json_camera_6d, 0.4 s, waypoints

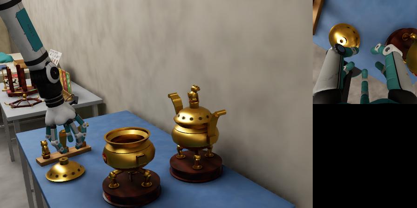R -292 134 1161, 22 90 37, 24 32 -92, 60, tips 0 -38 147, 36 -12 146, 22 30 147, -22 31 146, -36 -12 146. Base. Camera 587, -6 -96 -28
{"arm": {"position": [-0.292, 0.134, 1.161], "rotation": [0.944, -0.295, 0.149, 0.245, 0.319, -0.915], "gripper": 0.060, "thumb": [0.000, -0.038, 0.147], "index": [0.036, -0.012, 0.146], "middle": [0.022, 0.030, 0.147], "ring": [-0.022, 0.031, 0.146], "little": [-0.036, -0.012, 0.146]}, "base": [0.000, 0.000, 0.000]}

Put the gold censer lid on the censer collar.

{"arm": {"position": [-0.337, 0.171, 1.246], "rotation": [0.969, -0.120, 0.215, 0.240, 0.258, -0.936], "gripper": 0.060, "thumb": [0.000, -0.037, 0.147], "index": [0.036, -0.012, 0.147], "middle": [0.022, 0.030, 0.146], "ring": [-0.023, 0.030, 0.147], "little": [-0.036, -0.012, 0.147]}, "base": [0.000, 0.000, 0.000]}
